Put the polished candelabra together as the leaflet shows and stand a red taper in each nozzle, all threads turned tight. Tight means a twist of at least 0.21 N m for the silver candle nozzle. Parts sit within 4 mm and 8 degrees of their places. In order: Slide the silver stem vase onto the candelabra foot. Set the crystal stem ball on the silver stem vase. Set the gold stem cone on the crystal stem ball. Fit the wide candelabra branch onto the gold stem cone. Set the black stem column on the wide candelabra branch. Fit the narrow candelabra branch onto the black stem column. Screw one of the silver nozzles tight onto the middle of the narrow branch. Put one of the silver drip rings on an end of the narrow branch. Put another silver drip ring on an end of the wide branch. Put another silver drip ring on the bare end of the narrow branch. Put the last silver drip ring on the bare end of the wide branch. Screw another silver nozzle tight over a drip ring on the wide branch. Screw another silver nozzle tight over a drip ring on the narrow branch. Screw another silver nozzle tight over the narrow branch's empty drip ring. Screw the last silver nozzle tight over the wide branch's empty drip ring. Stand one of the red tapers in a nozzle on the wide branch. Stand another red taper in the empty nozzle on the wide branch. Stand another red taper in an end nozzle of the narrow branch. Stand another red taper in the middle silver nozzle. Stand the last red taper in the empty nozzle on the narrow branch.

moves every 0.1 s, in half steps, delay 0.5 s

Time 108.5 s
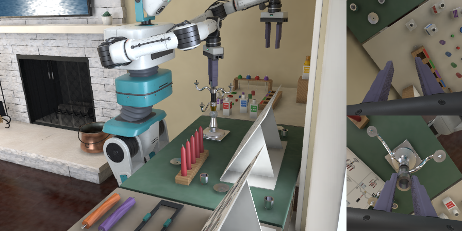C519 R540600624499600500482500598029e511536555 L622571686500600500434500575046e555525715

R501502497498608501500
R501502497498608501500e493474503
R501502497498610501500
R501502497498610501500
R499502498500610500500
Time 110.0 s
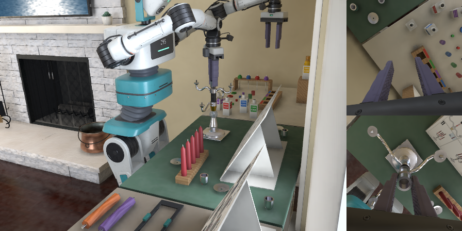C519 R540600624500600501518501402029e507520558 L622571686500600500434500575046e555525715

R499502498498610501500
R500502500498600501512
R500502500498562501500
hold
hold
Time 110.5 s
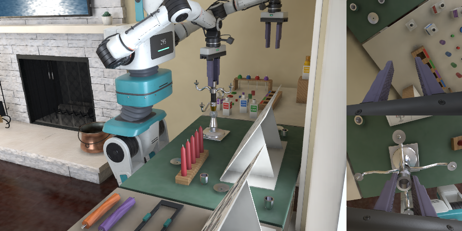C519 R540600624500600501424501435029e503511562 L622571686500600500434500575046e555525715

R500498500500492500500
R498498501500454500500
R500500500500412500500
R502500499500394500500
R500500500500392500500
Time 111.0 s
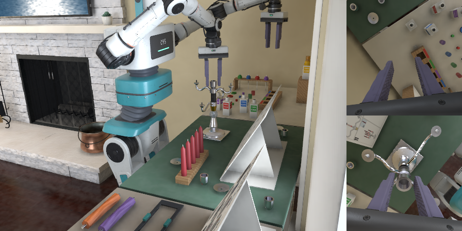C519 R540601624500600500400500500041e500506567 L622571686500600500434500575046e555525715

R500500500500392500500
R500500500500390500500
R500500500500390500500
R500500500502392499500
R500500500502392499500
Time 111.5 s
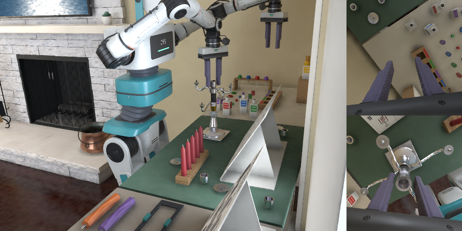C519 R540600624500600500415500447041e502510563 L622571686500600500434500575046e555525715

R500500500500390500500
R501502502500390500500e509520496
R501500502500392500500
R500500500500392500500
R500500500500392500500
